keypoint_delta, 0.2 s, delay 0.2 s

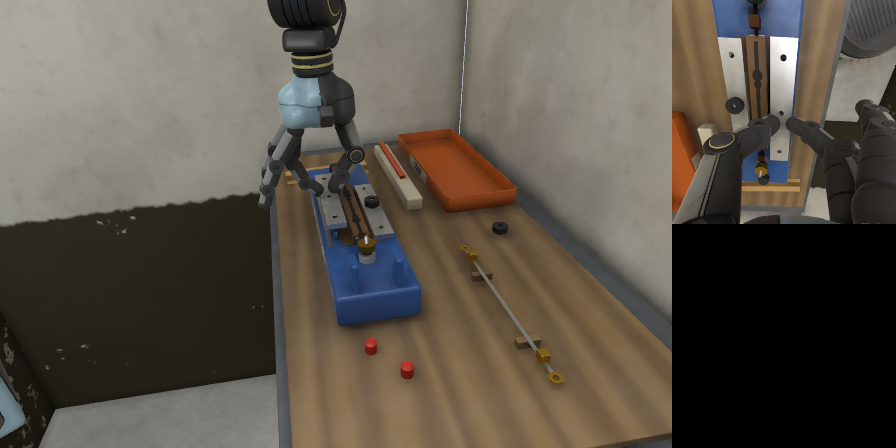R -43 326 697, 0 100 1, -99 1 -14, 6, tips 0 -17 176, 30 98 175, 0 12 179, -30 97 175. Camera 455, -4 50 86, 100 7 0

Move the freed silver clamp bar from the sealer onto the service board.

R498477463494500498506500500t500521490i500497501m500470484r500497501
